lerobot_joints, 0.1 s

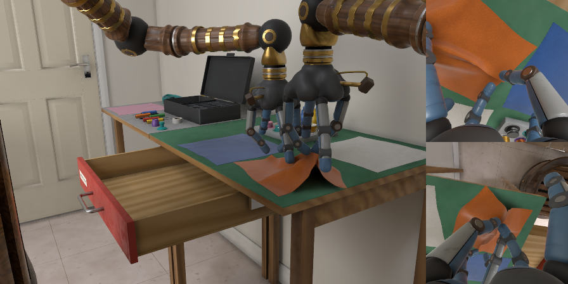R joints 38 61 -92 113 62 -99 -65, 571 -65 904, 0 0 -100, -74 67 0, 0, tips 0 -3 177, 121 0 175, 0 16 177, -121 0 174. L joints 40 64 -96 104 62 -90 34, 622 104 859, 0 0 -100, -85 52 0, 18, tips 0 20 177, 141 0 161, 0 -18 176, -140 0 163. Torso joints 385. Base. Camera -70 -560 1134, 58 78 -26, 80 -60 -3
{"right_j1.pos": 38.2, "right_j2.pos": 60.8, "right_j3.pos": -92.4, "right_j4.pos": 113.2, "right_j5.pos": 61.8, "right_j6.pos": -98.8, "right_j7.pos": -64.5, "right_grip.pos": 0, "right_thumb_x.pos": 0.0, "right_thumb_y.pos": -2.6, "right_thumb_z.pos": 177.3, "right_index_x.pos": 120.9, "right_index_y.pos": -0.1, "right_index_z.pos": 174.6, "right_middle_x.pos": 0.0, "right_middle_y.pos": 16.4, "right_middle_z.pos": 176.9, "right_ring_x.pos": -121.0, "right_ring_y.pos": 0.1, "right_ring_z.pos": 174.5, "left_j1.pos": 39.9, "left_j2.pos": 63.6, "left_j3.pos": -96.5, "left_j4.pos": 104.2, "left_j5.pos": 62.5, "left_j6.pos": -90.5, "left_j7.pos": 34.0, "left_grip.pos": 9, "left_thumb_x.pos": 0.0, "left_thumb_y.pos": 19.6, "left_thumb_z.pos": 176.7, "left_index_x.pos": 141.2, "left_index_y.pos": -0.1, "left_index_z.pos": 161.2, "left_middle_x.pos": -0.5, "left_middle_y.pos": -18.0, "left_middle_z.pos": 175.8, "left_ring_x.pos": -140.3, "left_ring_y.pos": 0.0, "left_ring_z.pos": 162.6, "t1.pos": 384.7, "forward.pos": 0.0, "left.pos": 0.0, "turn_left.pos": 0.0}

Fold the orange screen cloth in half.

{"right_j1.pos": 38.2, "right_j2.pos": 60.8, "right_j3.pos": -92.4, "right_j4.pos": 113.2, "right_j5.pos": 61.8, "right_j6.pos": -98.8, "right_j7.pos": -64.6, "right_grip.pos": 0, "right_thumb_x.pos": 0.0, "right_thumb_y.pos": -0.9, "right_thumb_z.pos": 176.2, "right_index_x.pos": 120.6, "right_index_y.pos": 0.0, "right_index_z.pos": 174.7, "right_middle_x.pos": -0.1, "right_middle_y.pos": 13.8, "right_middle_z.pos": 175.4, "right_ring_x.pos": -121.4, "right_ring_y.pos": 0.1, "right_ring_z.pos": 174.8, "left_j1.pos": 40.3, "left_j2.pos": 62.8, "left_j3.pos": -97.1, "left_j4.pos": 103.8, "left_j5.pos": 61.7, "left_j6.pos": -89.5, "left_j7.pos": 33.2, "left_grip.pos": 9, "left_thumb_x.pos": 0.0, "left_thumb_y.pos": 18.6, "left_thumb_z.pos": 176.4, "left_index_x.pos": 139.1, "left_index_y.pos": -0.1, "left_index_z.pos": 163.5, "left_middle_x.pos": -0.5, "left_middle_y.pos": -16.6, "left_middle_z.pos": 175.6, "left_ring_x.pos": -141.2, "left_ring_y.pos": 0.0, "left_ring_z.pos": 161.2, "t1.pos": 384.7, "forward.pos": 0.0, "left.pos": 0.1, "turn_left.pos": 0.0}
